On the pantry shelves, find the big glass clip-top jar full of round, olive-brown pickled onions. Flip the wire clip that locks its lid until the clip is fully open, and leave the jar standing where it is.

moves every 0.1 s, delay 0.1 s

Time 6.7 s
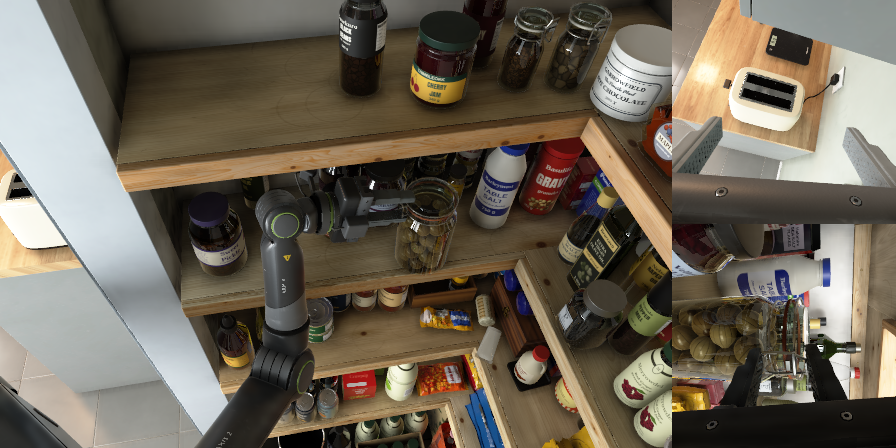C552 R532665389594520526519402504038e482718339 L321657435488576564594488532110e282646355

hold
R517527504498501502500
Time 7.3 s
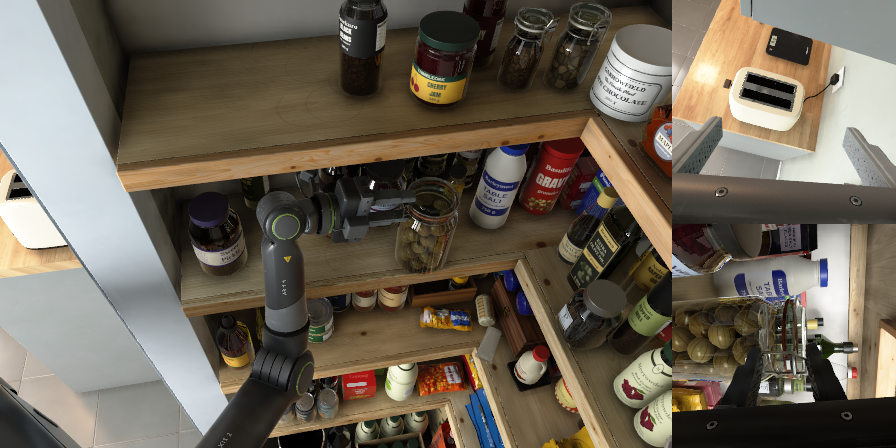C552 R533664389595518526517402504038e481720339 L321657434488576564594488532110e282646355

R519529506498501502500
hold
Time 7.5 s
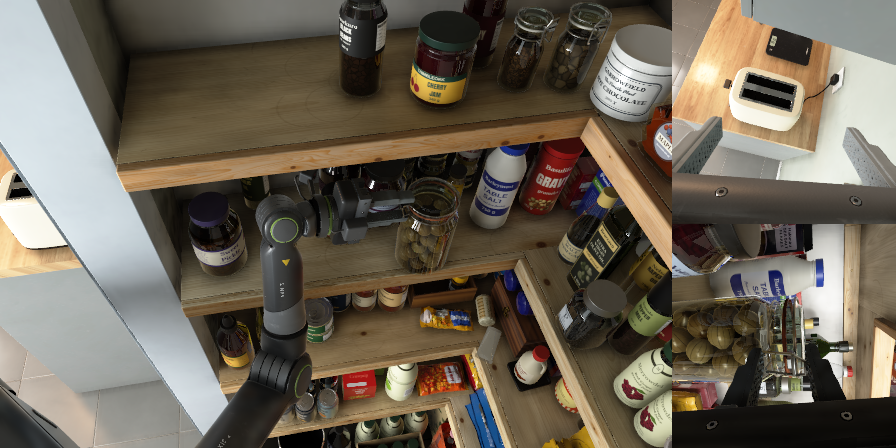C552 R533664389595513526513401503037e481721339 L320657434488576564594488532110e283645354

R520529506
hold
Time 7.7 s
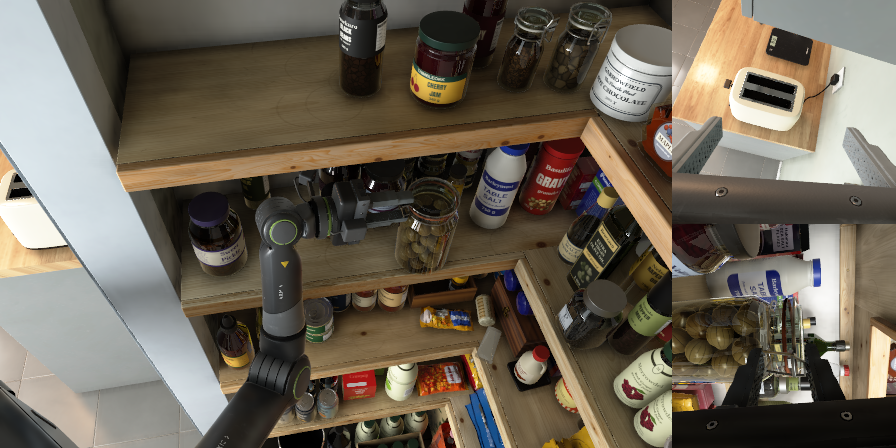C552 R533665389596512526512401502034e480722338 L320657434488576564594488532110e283645354

hold
R517528505498501507492
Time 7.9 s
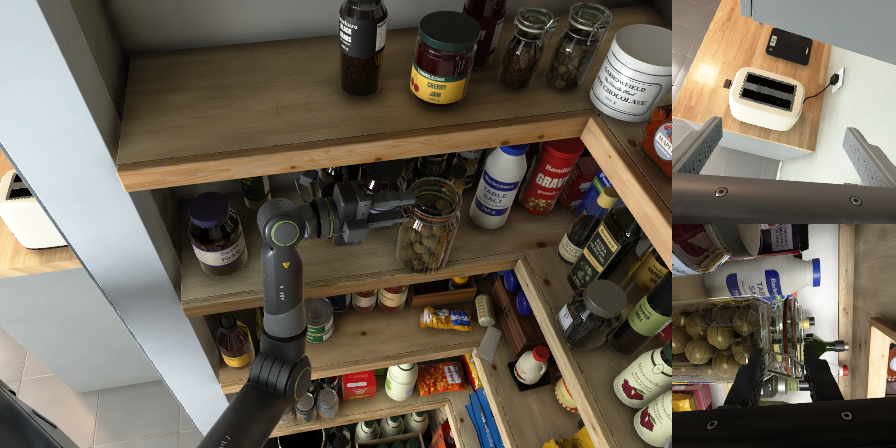C552 R533665389596511526510401502034e480723338 L321657434488576564594488532110e283645354

L508499503
hold
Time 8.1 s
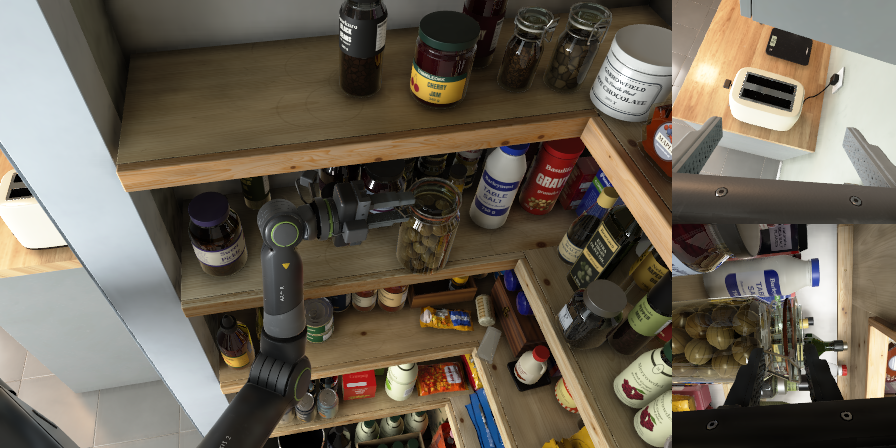C552 R533665389596510526510400502034e480723338 L321657434488576564594488532110e283645354

R517526505
R512519503
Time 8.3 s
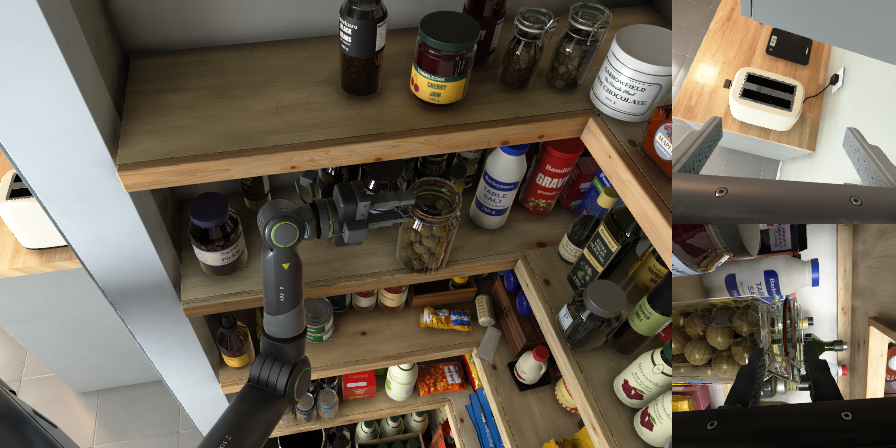C552 R533665389596510526510400502034e480723338 L321657434488576564594488532110e283645354

R506510501
R503504499
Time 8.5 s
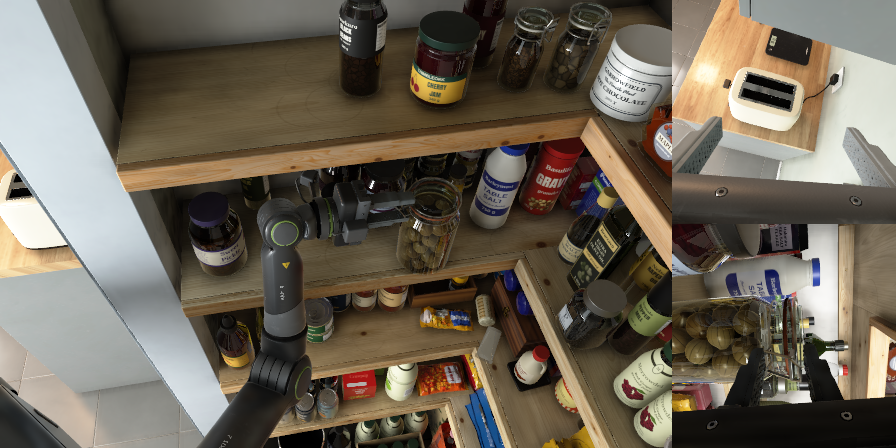C552 R533665389596511526511401502034e480723339 L322657434488576564594488532110e283645354

R500500498498500505510
R499500497
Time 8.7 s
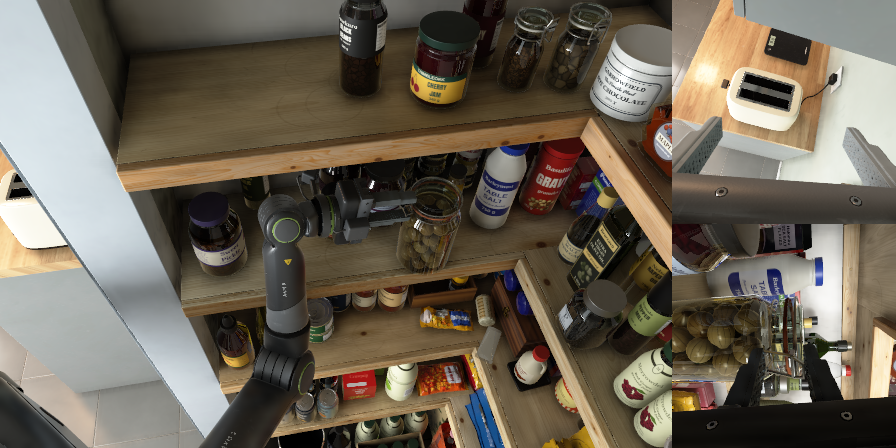C552 R534664389596514526514401503034e480721339 L323657436487576564594489532110e283645355

L498499497
hold
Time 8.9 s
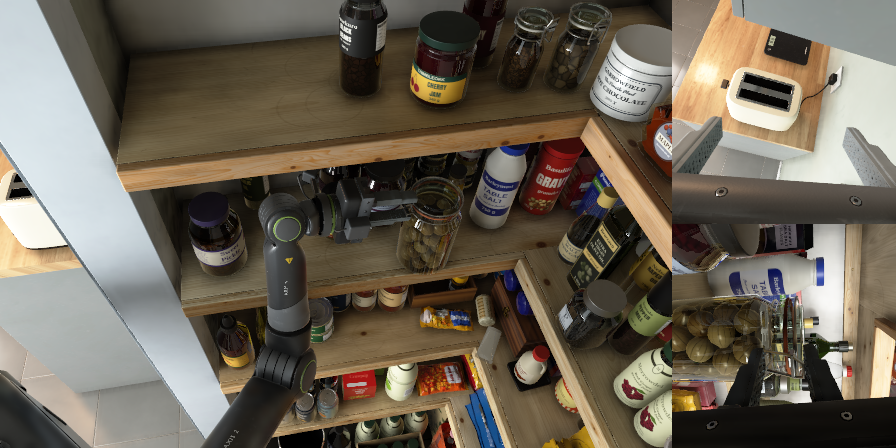C552 R534664389596515526514401504034e480720340 L323657436487576564594489532110e282646355

hold
hold
